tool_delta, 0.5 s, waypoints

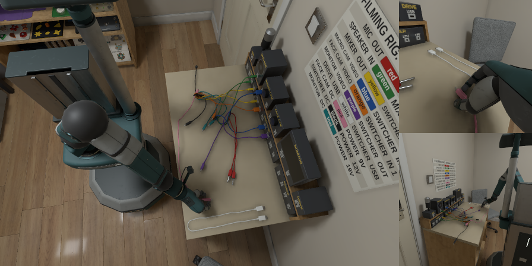R 63 981 107, 49 84 24, 45 0 -89, 13, tips 15 27 124, 15 66 125, 6 44 71. Base. Camera 996, 3 92 38, 100 -4 0

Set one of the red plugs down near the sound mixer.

R503500494500500500499t500500500i500500500m500500503 B500500500
